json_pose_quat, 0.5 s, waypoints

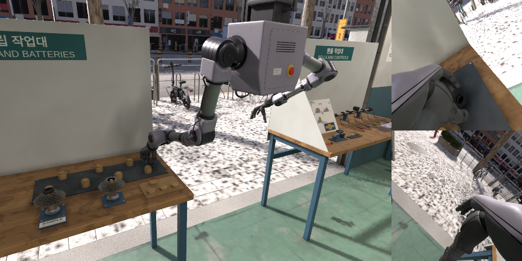R 371 -510 202, 0 0 -100, 100 0 0, 96, tips 15 -12 123, 26 105 124, 5 106 125, -16 106 122, -40 102 103. L 519 268 23, 0 0 -100, -100 0 0, 52, tips 15 -13 124, 23 -80 125, 5 -81 126, -11 -40 66, -27 -38 60. Base. Camera -620 846 666, 74 -59 -33, -62 -79 3
{"right": {"position": [0.371, -0.510, 0.202], "rotation": [0.000, -0.707, -0.707, 0.000], "gripper": 0.096, "thumb": [0.015, -0.012, 0.123], "index": [0.026, 0.105, 0.124], "middle": [0.005, 0.106, 0.125], "ring": [-0.016, 0.106, 0.122], "little": [-0.040, 0.102, 0.103]}, "left": {"position": [0.519, 0.268, 0.023], "rotation": [0.000, 0.709, -0.706, 0.000], "gripper": 0.052, "thumb": [0.015, -0.013, 0.124], "index": [0.023, -0.080, 0.125], "middle": [0.005, -0.081, 0.126], "ring": [-0.011, -0.040, 0.066], "little": [-0.027, -0.038, 0.060]}, "base": [0.000, 0.000, 0.000]}

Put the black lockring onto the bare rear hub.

{"left": {"position": [0.519, 0.268, 0.017], "thumb": [0.015, -0.014, 0.124], "index": [0.024, -0.080, 0.125]}}
